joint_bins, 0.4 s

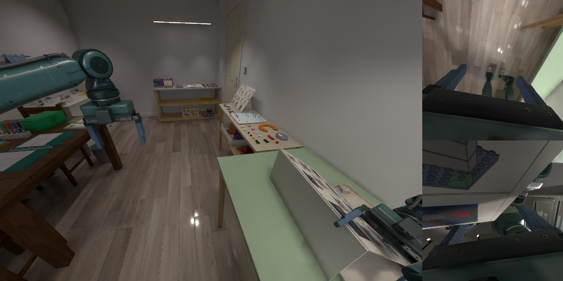R joints 76 106 -110 97 -20 97 41, 199 -393 186, -13 97 -22, -97 -17 -20, 110. L joints 109 31 -91 74 103 -103 44, 533 185 345, 0 0 -100, 0 -100 0, 110. Torso joints 395. Base. Camera 117 -16 567, 85 -16 -51, -19 -98 0

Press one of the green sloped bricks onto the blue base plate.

130 138 150 146 92 117 135 155 128 129 128 129 128 128 128 255 128 128 128 128
